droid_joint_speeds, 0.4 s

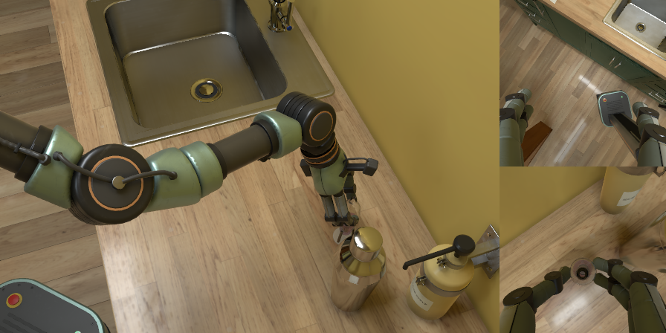R joints 12 53 56 -149 67 -31, 424 -749 110, 7 -41 -91, -98 -18 0, 27, tips 0 -23 145, 12 21 147, -12 21 146. L joints 37 107 141 -65 89 -56, 332 324 527, 32 -1 -95, -23 -97 -7, 126, tips 0 75 145, 12 -74 147, -12 -74 147. Torso joints 936. Camera -120 -820 966, 52 26 -81, 44 -90 0

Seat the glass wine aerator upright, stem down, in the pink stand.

[0.01, -0.01, -0.02, -0.01, -0.01, -0.01, 0.76, 0.000, -0.029, 0.008, 0.000, 0.027, 0.005, 0.000, 0.024, 0.005, -0.01, 0.03, 0.00, 0.01, -0.03, -0.01, 0.00, 0.000, 0.000, 0.000, 0.000, 0.000, 0.000, 0.000, 0.000, 0.000, 0.000]
